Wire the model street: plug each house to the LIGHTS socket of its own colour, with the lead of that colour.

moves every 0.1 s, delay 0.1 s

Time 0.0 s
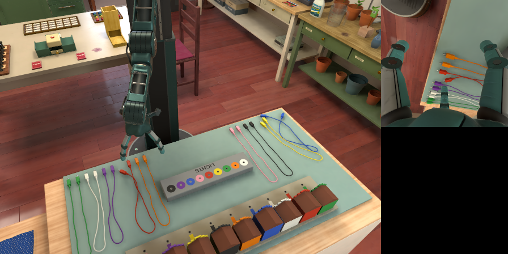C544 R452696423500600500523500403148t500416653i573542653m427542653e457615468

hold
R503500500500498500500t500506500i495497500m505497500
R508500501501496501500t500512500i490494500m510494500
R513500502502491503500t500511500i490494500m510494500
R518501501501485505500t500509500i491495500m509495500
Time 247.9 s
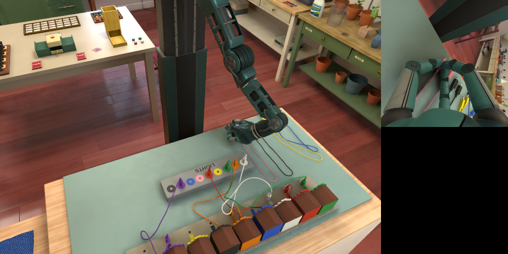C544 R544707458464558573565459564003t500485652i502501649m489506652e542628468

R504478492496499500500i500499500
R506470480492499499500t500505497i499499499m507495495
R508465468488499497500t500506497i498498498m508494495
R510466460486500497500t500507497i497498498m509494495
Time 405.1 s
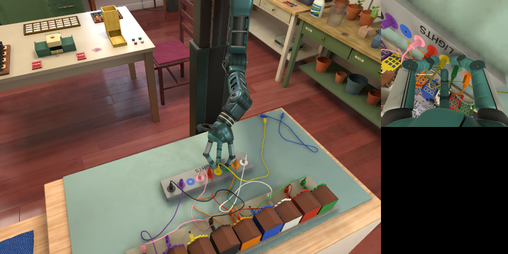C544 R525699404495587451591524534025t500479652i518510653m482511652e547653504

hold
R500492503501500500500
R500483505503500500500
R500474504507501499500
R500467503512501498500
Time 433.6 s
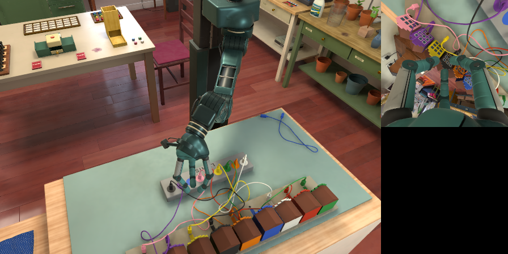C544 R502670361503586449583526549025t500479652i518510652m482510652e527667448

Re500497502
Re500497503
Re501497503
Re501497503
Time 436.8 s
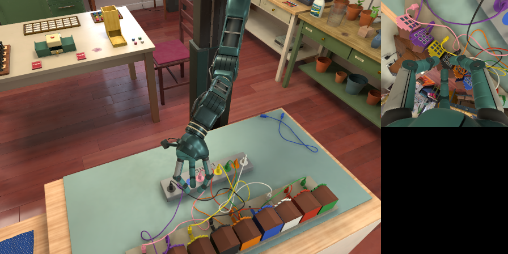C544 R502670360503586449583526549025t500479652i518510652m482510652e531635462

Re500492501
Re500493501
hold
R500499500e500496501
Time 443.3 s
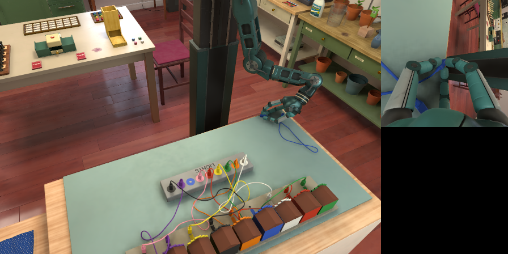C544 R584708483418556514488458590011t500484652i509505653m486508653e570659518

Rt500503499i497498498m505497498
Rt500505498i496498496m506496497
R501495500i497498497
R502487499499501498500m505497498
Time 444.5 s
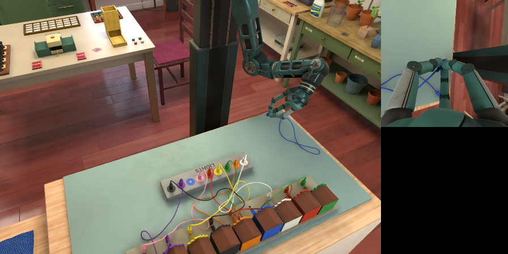C544 R583687462438577513496481598003t500486652i502501650m488507652e569658511

R487477449488508488500
R486479450488508488500
R484481450488509487500
R482483449488509487500
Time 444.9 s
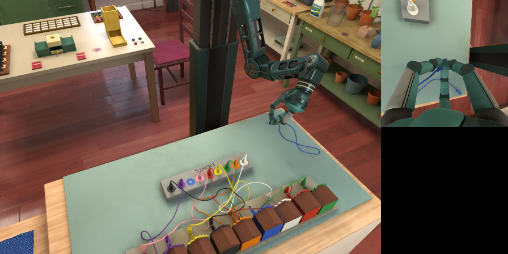C544 R578677440455589506507497600003t500486652i502501650m488507652e569655500

R480486449488509487500t500506497i499499499m507495496
R478489449488508487500i498499499m508494496
R476492450488508487500t500507497i497498498m509494495
R474495450487509487500t500509496i496497497m510493494
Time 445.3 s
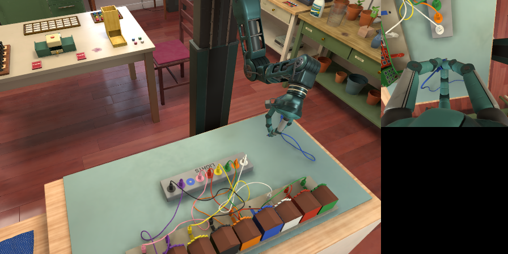C544 R571671418473596495521510597003t500486652i502501650m488507652e566651489

R473498451487509487500m510493494
R472499451487509487500m510493494
R473501450488509487500t500508496m510493494
R475503450488509487500m510493494
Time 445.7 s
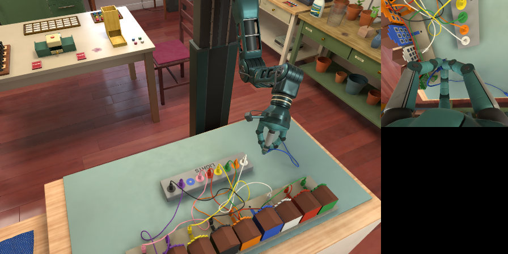C544 R560670396490598481537521591003t500487652i502501650m488507652e559647480

R477506449487509487500m510493494
R480512452487509487500i496498498m510492494
R487528466488508487500m510492494
R493544481488508487500m510492494
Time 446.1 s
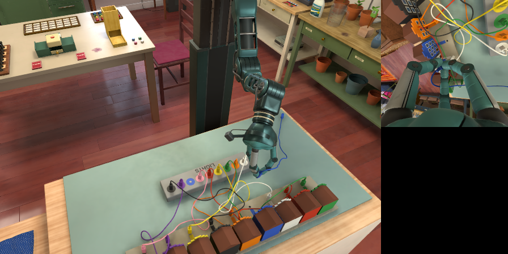C544 R551672374505593465553527580003t500487652i502501650m488507652e552642472

R497551495489508488500i494496496
R499547502490507490500
R500538504494505494500
R501527502497502497500t500506497i497498498m508496496
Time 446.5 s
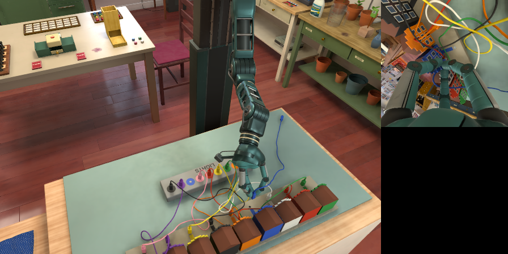C544 R548690369516585450566528570003t500487652i502501650m488507652e549645476

R501516500m508495496
R500510501499500500500
R500504501
R501502501
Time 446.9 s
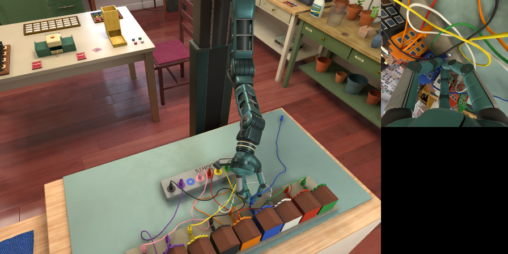C544 R548698369518583447568528567003t500486652i502501650m488507652e549646477

hold
hold
R500500500
R500501500501500500500t500508496i494497496m511494494
R500502501503501501500t500509496i493496495m512493493
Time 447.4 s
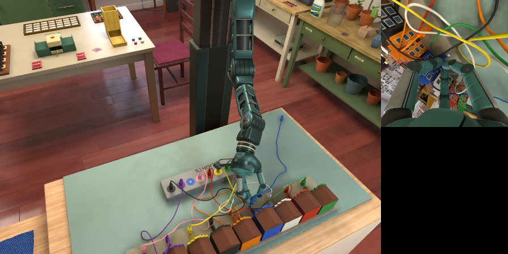C544 R549699369518583447568528567003t500486652i502501650m488507652e549646477

R500502501505501502500m513493493
R501502501506501503500i493496495
R501504500505500503500
R500505500t500510495
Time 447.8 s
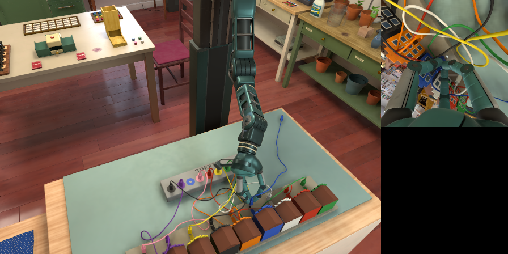C544 R549700370515586452568526568003t500486652i501501649m488507652e550644475

R500504500501500500500
R501503501
hold
R498503500
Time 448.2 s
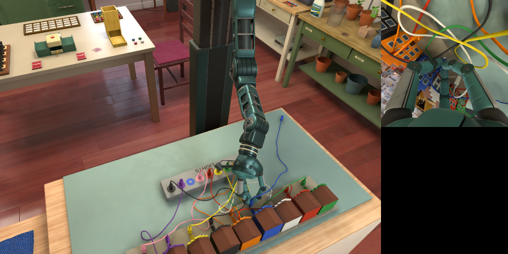C544 R549701370514588454568525569002t500487652i501501649m488507652e550643473

R497503499t500511495i491495494m514492492
R501503500t500512494i490494493m516491491
Rt500513493i488493491m517490489
R500503499
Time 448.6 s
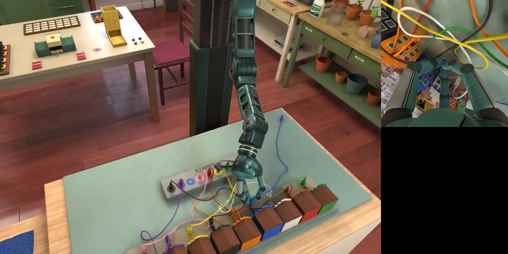C544 R549702370514588454568525569002t500487652i501501649m488507652e550643473

R499504498
R500505498
R500505499
hold
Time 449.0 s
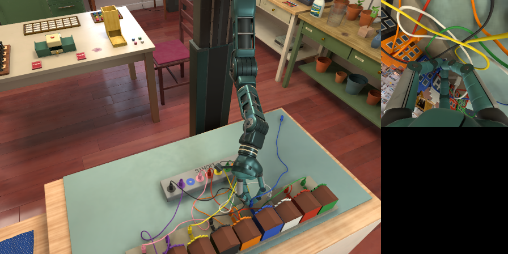C544 R549702369514588454568525569001t500487652i501500649m488507652e550642472

R501505499
hold
hold
R500508500500500500500t500515492i486492490m520488487
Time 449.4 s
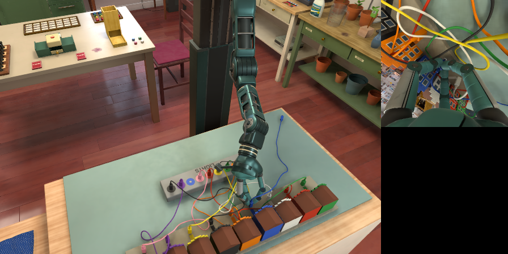C544 R549702369514587454568525569001t500487652i501500649m488507652e550642472

R500511500499500500500t500518490i483490486m523486484
R500513500498500499500t500519489m524486483
R500513499498500498500
R500513498502500497500i482490486
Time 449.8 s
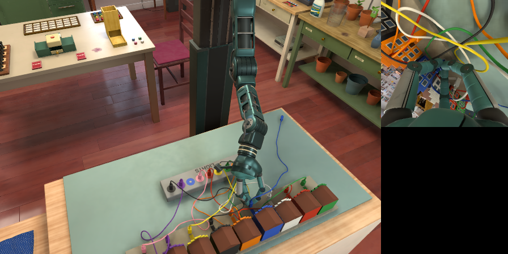C544 R548703370515586451568527568001t500487651i500500648m489507652e550643473

R500512497507500497500
R501512496507500501500
R503512496505500505500
R504513498501500507500
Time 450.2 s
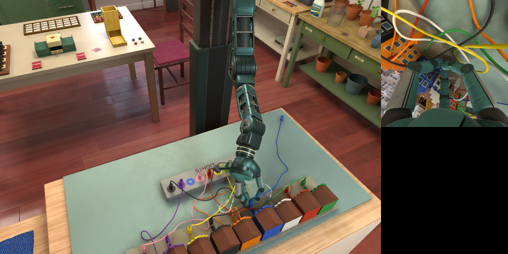C544 R548703369517587454569523569001t500487651i500500648m489507651e549641471

R504512499497501506500
R502511500498500501500
R500511499501500496500
hold
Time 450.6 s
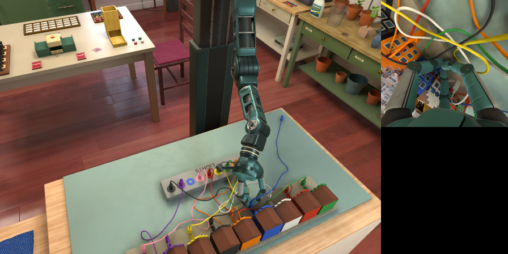C544 R549704370511587452567529568001t500487651i500500648m489507651e551642472

hold
hold
R501504499
R501498499
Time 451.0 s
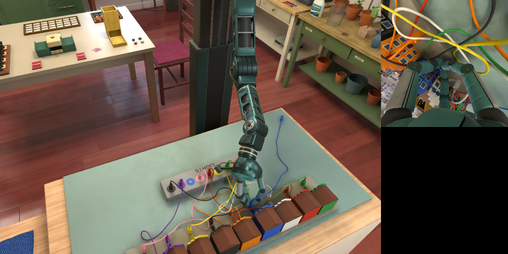C544 R549704369513587453568527568001t500488651i500500648m488507651e550641471

R501498499
R501498500
hold
hold
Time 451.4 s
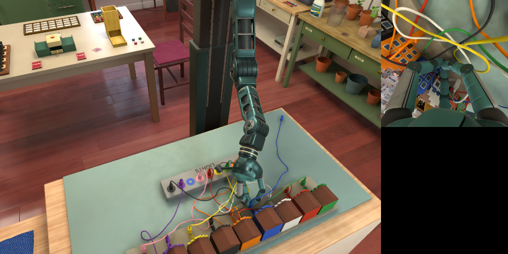C544 R549704370513588454568525569001t500487651i501500649m489507652e550643472

R500499499t500518490
R500499500t500513493i490494491m517490489
Rt500501498i505503499m504497496
Rt500494500i516509503m495503500
R499497500t500493501i518510505m494504501
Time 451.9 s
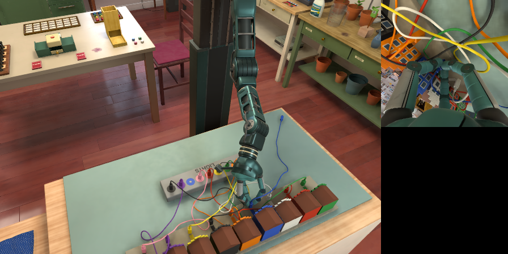C544 R549704369513588454568525569004t500486651i502501648m488507651e550642472

R499496500t500493502m493504502
R499498501t500496501i506504502m496502501
R500499501t500499500m499501500
Rt500501500
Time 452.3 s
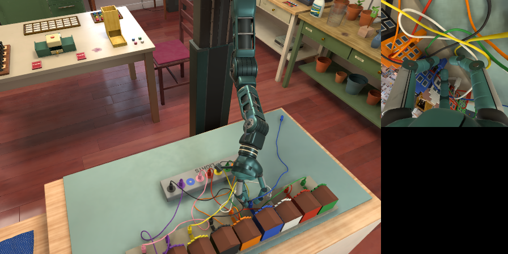C544 R549702369514588454568526569025t500479653i518510653m482511653e550643473

hold
hold
hold
R499494503
R498485506500501499500
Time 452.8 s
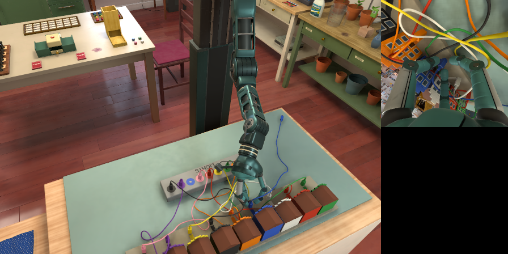C544 R549702370513588454568526569024t500480653i518510653m482510652e550643473

R498472507500502499500
R498461507500502500500
R499454507500503500500
R498452509500504500500
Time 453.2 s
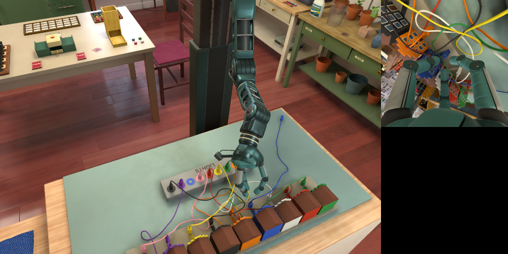C544 R548689373513587453570525567024t500480653i518510653m482510652e550646477

R493456516499504499500
R488462525498504499500
R482473535498505499500
R478483541498505499500
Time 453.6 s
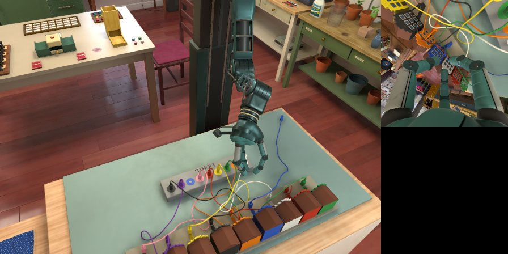C544 R544672381511586451574526561024t500480653i518510653m482510652e549649481

R476493544497504499500
R476500544497504499500
R476502543498504499500
R478501540498504499500
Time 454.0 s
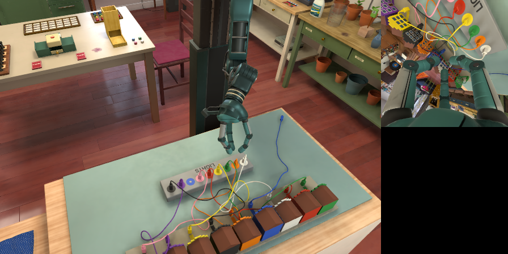C544 R534669399509584446579527555024t500480653i518510653m482510652e546656495

R484501530
R490501518
R495500507
hold
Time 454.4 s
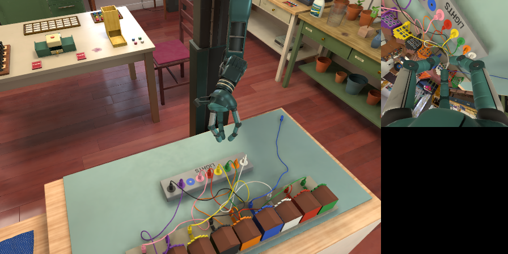C544 R528669410508583445580528553024t500480653i518510653m482510652e545660507

hold
hold
hold
B500500503
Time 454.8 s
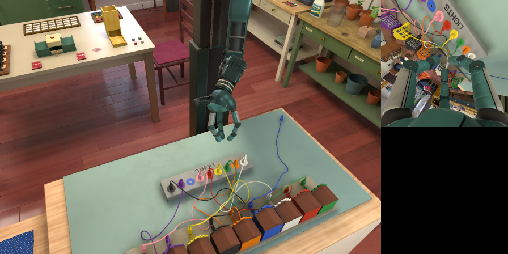C544 R527669410508583445580527553024t500480653i518510653m482510652e545660507

B500500509
B499500518
B499500525
R501500501 B498500532
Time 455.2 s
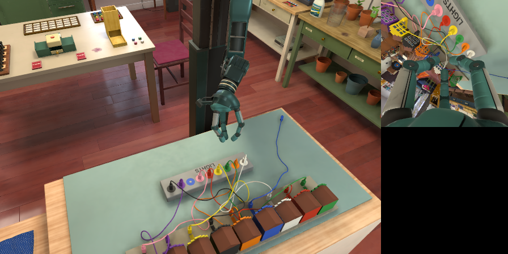C544 R531669410509583445579527555024t500480653i518510653m482510652e546660507

B498500537
B498500544
R501500500 B498500550
B497500555
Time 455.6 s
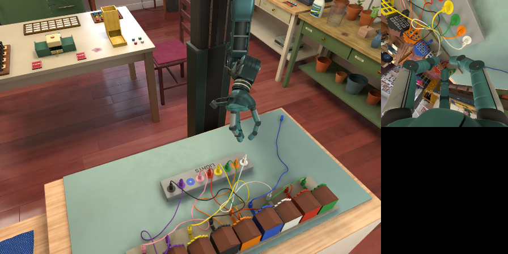C544 R548669411516583447572527564024t500480653i518510653m482510652e549660509

B497500561
B497500566
B496500571
B496500574
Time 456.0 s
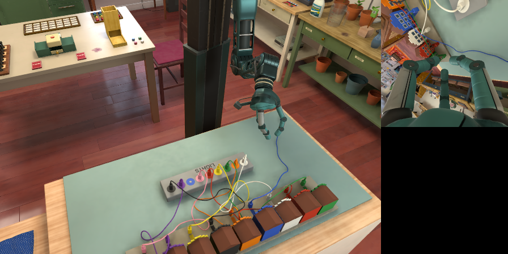C544 R572669415525583451559527576024t500480653i518510653m482510652e555660512

B496500578
B496500580
R501500500 B496500584
B496500586
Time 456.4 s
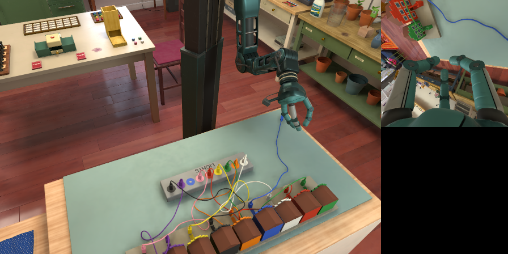C544 R600669428536583458540527588024t500480653i518510653m482510652e562660518

B496500587
B495500587
B495500588
B495500588
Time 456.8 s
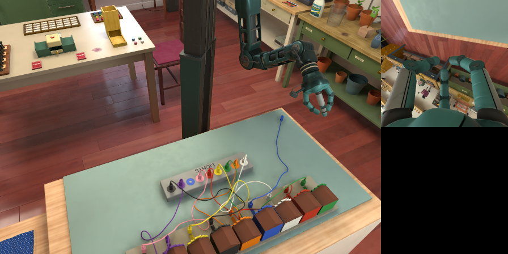C544 R627669448545583468516527595024t500480653i518510653m482510652e568660526

B496500587
B496500585
B496500582
B496500580
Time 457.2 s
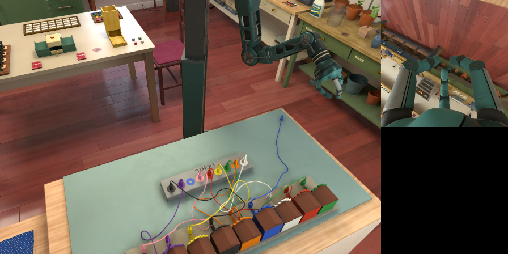C544 R648669475552583480492527596024t500480653i518510653m482510652e571660535

B496500577
B496500573
B496500569
B497500564
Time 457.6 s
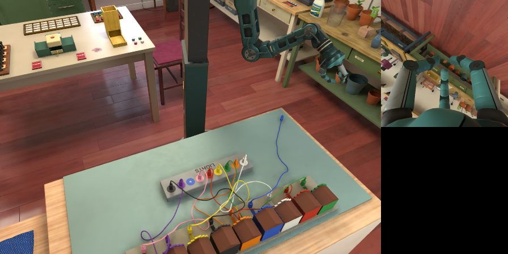C544 R660669502555583492471527592024t500480653i518510653m482510652e572660544

R500500499 B497500559
B497500552
B497500547
B498500541
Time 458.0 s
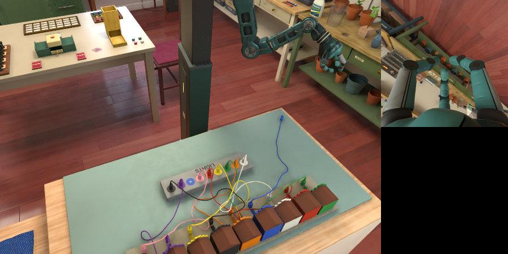C544 R666669524555583502456527586024t500480653i518510653m482510652e571660551

B498500534
R500500499 B499500528
B499500521
B499500514
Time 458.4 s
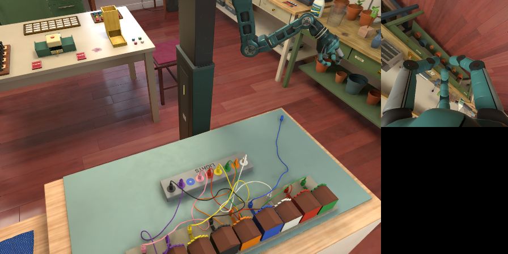C544 R667669537555583507448527581024t500480653i518510653m482510652e570660555

R500500499
B505500501
B515500499
B522500499
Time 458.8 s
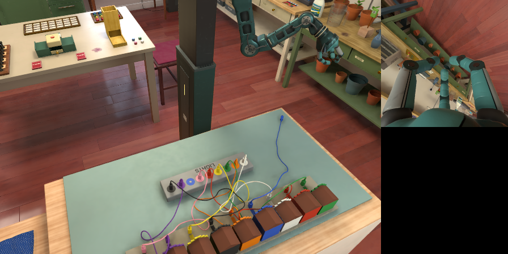C544 R668669539555583508447528580024t500480653i518510653m482510652e571660556

B518500498
B508500496
B501500491
B500500483
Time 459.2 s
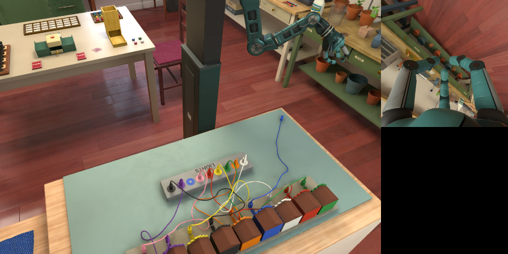C544 R675670542554584507447527580024t500480653i518510653m482510652e577660558

R494497498500500499500 B502500474
R500500500 B503500465
R505502501 B504500456
B505500448
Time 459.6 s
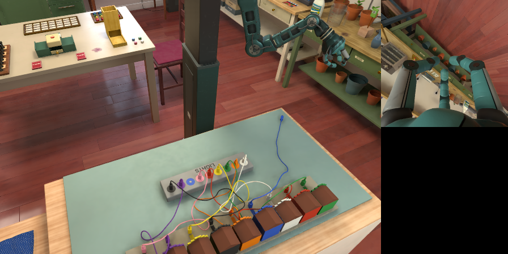C544 R672669530556583503454528584024t500480653i518510653m482510652e577660556

B506500441
R497499498 B506500435
B507499429
B507499424
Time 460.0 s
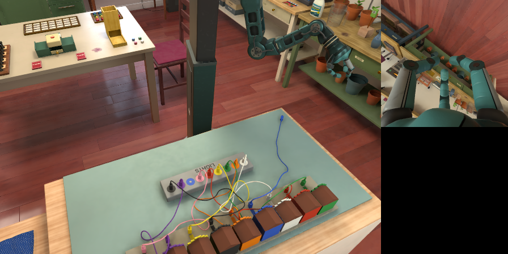C544 R668669506555583493470528591024t500480653i518510653m482510652e580660550

B507499420
R501501500500501500500 B508499418
B508499416
B508499415
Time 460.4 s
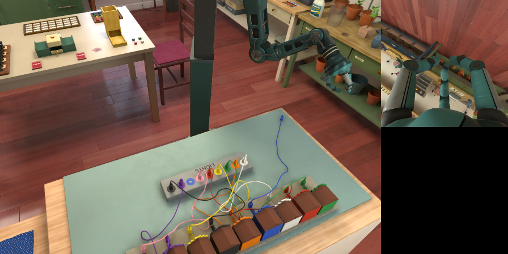C544 R657669478552583480492528596024t500480653i518510653m482510652e580660541

B508499415
B508499417
B508499419
B507499423
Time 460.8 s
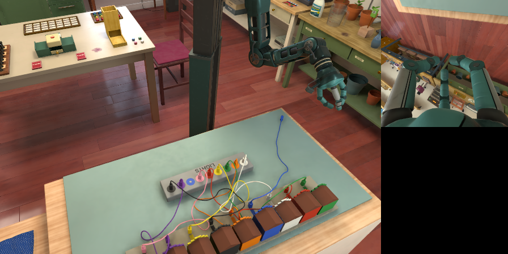C544 R638669451546583468516528595024t500480653i518510653m482510652e579660531

B507499428
B506499433
B506499439
B505499446
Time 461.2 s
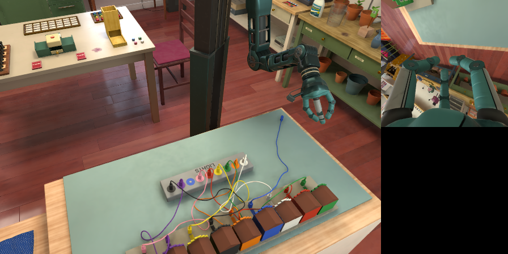C544 R618669433538583459536528589024t500480653i518510653m482510652e576660524

B504500454
R501499501 B503500462
R501499501 B503500470
B502500479
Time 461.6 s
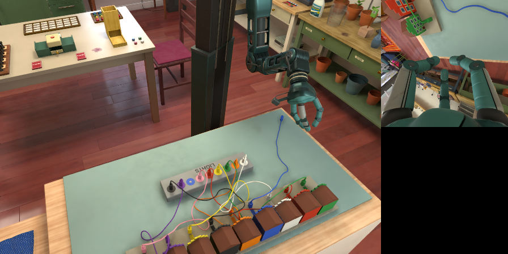C544 R603669425532583455547528584024t500480653i518510653m482510652e574660519

R501500500500499500500 B501500489
hold
hold
hold
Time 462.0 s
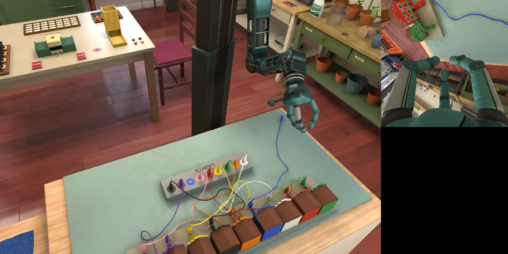C544 R600669423531583454549528583024t500480653i518510653m482510652e573660518

R500500501502501500500
R499500502504503500500
R500500503507505501500
R500500503509507501500
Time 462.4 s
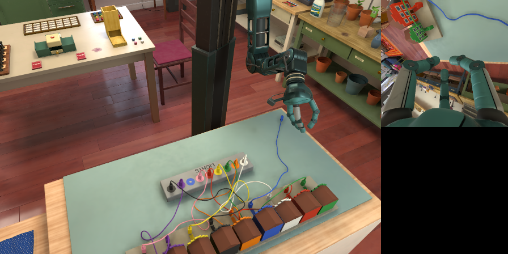C544 R600669424530585456551524582024t500480653i518510653m482510652e573660517

R500499502510507501500
R499500502509506501500
R500500502507504501500
R499500502504503501500
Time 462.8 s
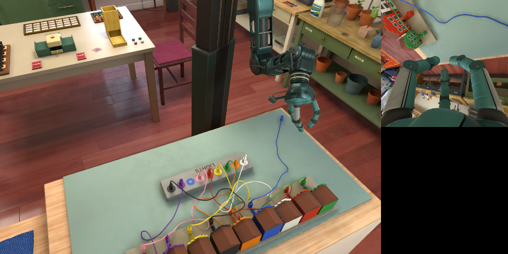C544 R600669425525590465558515580024t500480653i518510653m482510652e576658510

hold
R499500501501501500500
hold
R500500500
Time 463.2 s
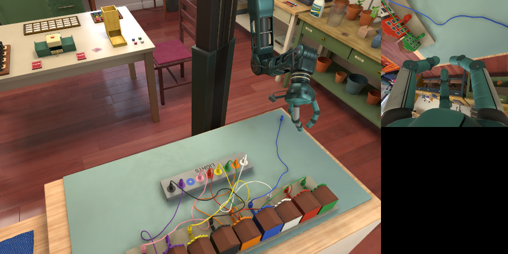C544 R599669426524591467560513579024t500480653i518510653m482510652e577657509

hold
hold
R500501500e498495504
Re497491507
Re497487509
